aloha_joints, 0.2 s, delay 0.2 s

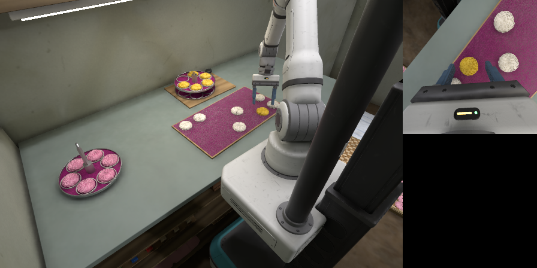R joints 39 35 115 2 55 2, 366 -235 869, -31 29 -91, 68 73 1, 72. Torso joints 500. Base. Camera -183 499 1469, 61 -42 -67, -60 -80 -4
[0.675, 0.620, 2.002, 0.043, 0.952, 0.038, 0.66, 0.500, 0.000, 0.000, 0.000]

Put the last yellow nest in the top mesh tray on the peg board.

[0.689, 0.633, 2.014, 0.038, 0.930, 0.039, 0.66, 0.500, 0.000, 0.000, 0.000]
